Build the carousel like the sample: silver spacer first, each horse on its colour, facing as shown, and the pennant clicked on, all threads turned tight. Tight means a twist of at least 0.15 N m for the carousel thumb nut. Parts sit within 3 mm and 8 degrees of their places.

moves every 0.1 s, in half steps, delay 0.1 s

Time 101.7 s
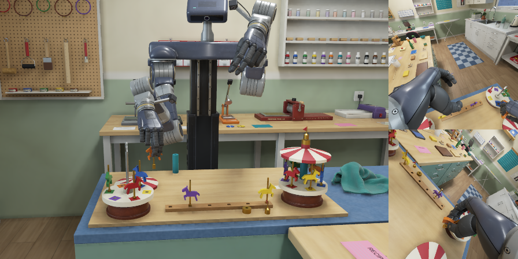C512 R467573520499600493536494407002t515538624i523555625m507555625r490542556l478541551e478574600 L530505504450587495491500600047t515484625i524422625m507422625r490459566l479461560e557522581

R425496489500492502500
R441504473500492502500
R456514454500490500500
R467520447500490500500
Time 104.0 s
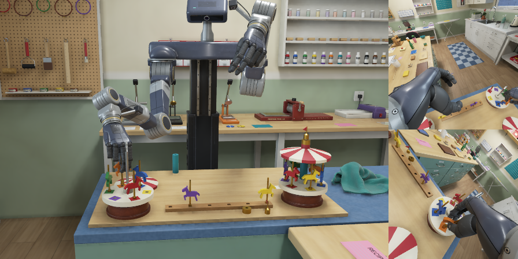C512 R446582505501600493548494413002t515538624i523555625m507555625r490542556l478541551e465565589 L530505504450587495491500600047t515484625i524422625m507422625r490459566l479461560e557522581

R502504502
R502504502
R502504502
R502506502
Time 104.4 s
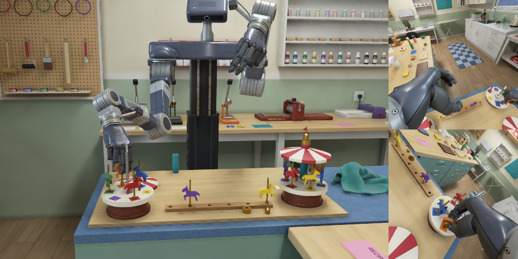C512 R446583505501600493548494413002t515538624i523555625m507555625r490542556l478541551e465566589 L530505504450587495491500600047t515484625i524422625m507422625r490459566l479461560e557522581

R500506504
R500504504m499490495r499501500l500501500
hold
R502500502
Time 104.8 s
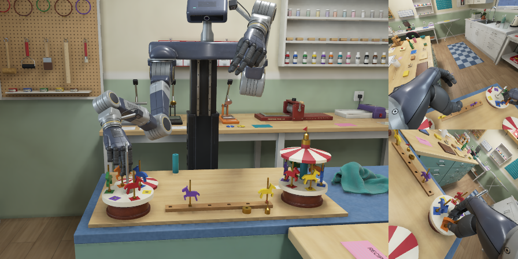C512 R446585505501600493548494413002t515538624i523555625m507555625r490543556l478542551e465566590 L530505504450587495491500600047t515484625i524422625m507422625r490459566l479461560e557522581

hold
hold
R504496504500504500500
R507496505500508500500
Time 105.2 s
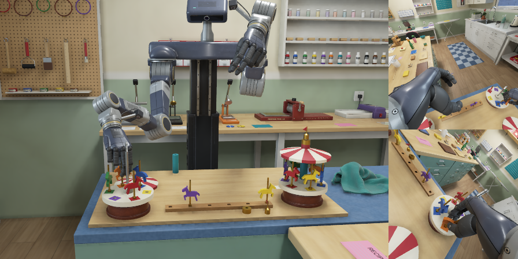C512 R446585505501600493548494413002t515538624i523555625m507555625r490543556l478542551e465566590 L530505504450587495491500600047t515484625i524422625m507422625r490459566l479461560e557522581

R509496505500514500500
R511498505500520500500
R515498507498526500500
R517498506500530502500
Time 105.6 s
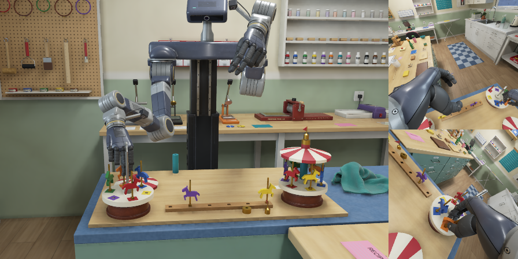C512 R448585505500600493537493407002t515538624i523555625m507555625r490543556l478542551e468568592 L530505504450587495491500600047t515484625i524422625m507422625r490459566l479461560e557522581

R518496504500532502500
R518498502500534500500i499491497
R518498502500534500500
R518498502500534500500e531506511
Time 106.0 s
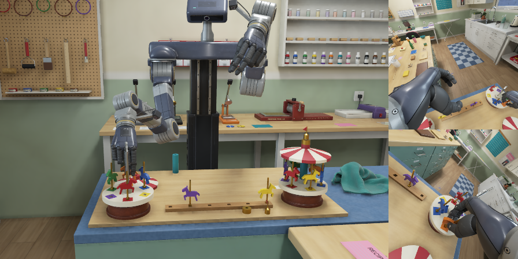C512 R451585506498600493512494401002t515538624i524555625m507555625r490543556l478542551e473572596 L530505504450587495491500600047t515484625i524422625m507422625r490459566l479461560e557522581

R520498500500534500500
R520498500500534500500
R518498498500534500500
R518498496500536500500
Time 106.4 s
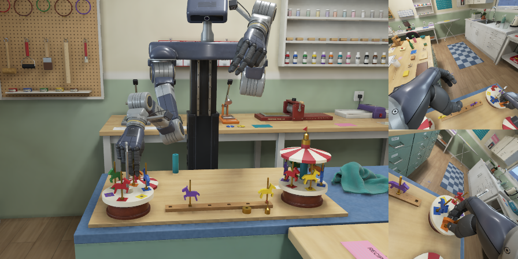C512 R455585505497600494486494401002t515537624i524555626m507555625r490543556l478542551e479573598 L530505504450587495491500600047t515484625i524422625m507422625r490459566l479461560e557522581

R518498496500536500500
R518498494500534500500
R515498493500534502500
R515498493500534502500
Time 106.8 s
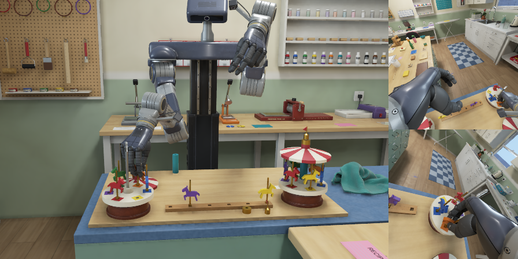C512 R459584504495600495460494408002t515537624i524555626m507555625r490543556l478542551e483572598 L530505504450587495491500600047t515484625i524422625m507422625r490459566l479461560e557522581

R515498493500534500500
R515498491500536500500
R513498491500536500500
R511498491500534500500
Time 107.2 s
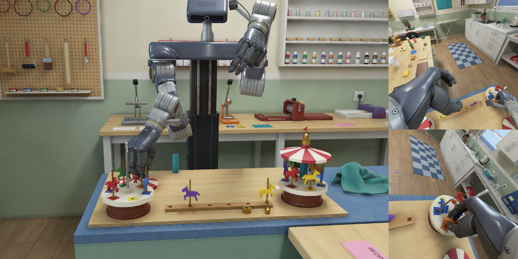C512 R462585501493600497437494422002t515537624i524555626m507555625r490543556l478542551e487568596 L530505504450587495491500600047t515484625i524422625m507422625r490459566l479461560e557522581

R511498489498532500500
R511498489498532500500
R507498491500528500500
R505498493500524500500
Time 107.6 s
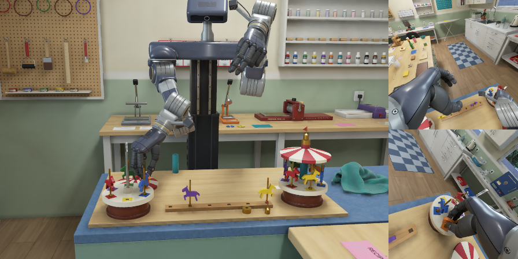C512 R464585499493600498420493440002t515537624i524555626m507555625r490543556l478542551e489563591 L530505504450587495491500600047t515484625i524422625m507422625r490459566l479461560e557522581

R503498494500520500500
R504498496500514500500
hold
hold
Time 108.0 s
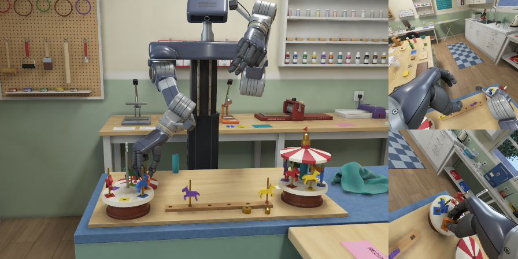C512 R465585497492600499413493451002t515537624i524555626m507555625r490543556l478542551e490557587 L530505504450587495491500600047t515484625i524422625m507422625r490459566l479461560e557522581

hold
Rt501509497i499496498m499495498
R500500502500500498500t499500500i500499500m500499500
Rt500499500i500502500m500501500
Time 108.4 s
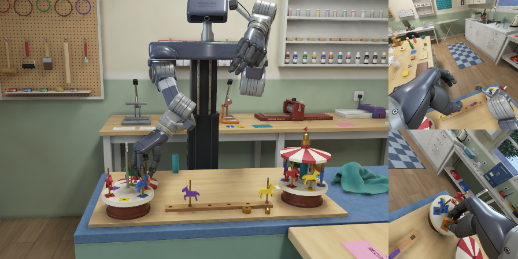C512 R465585497493600499413493451003t515537624i524555625m507555625r490543556l478542551e490557587 L530505504450587495491500600047t515484625i524422625m507422625r490459566l479461560e557522581

Rt500498500i500503500m500503500
Rt500497500i500504500m500504500
Rt500492500i500509500m500508500r500499502l500499501
Rt500494500m500507500r500500504l501498505
